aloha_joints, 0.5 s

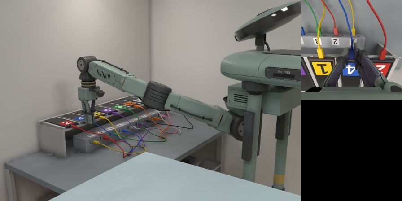R joints -58 112 90 50 -107 -103 -2, 779 329 147, 2 1 -100, -12 99 0, 12. Torso joints 587. Base. Camera -401 1166 570, 67 -70 -23, -72 -69 -2
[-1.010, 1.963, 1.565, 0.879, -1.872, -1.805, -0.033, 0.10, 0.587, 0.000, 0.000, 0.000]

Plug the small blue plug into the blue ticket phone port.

[-1.005, 1.961, 1.566, 0.867, -1.875, -1.813, -0.026, 0.18, 0.587, 0.000, 0.000, 0.000]
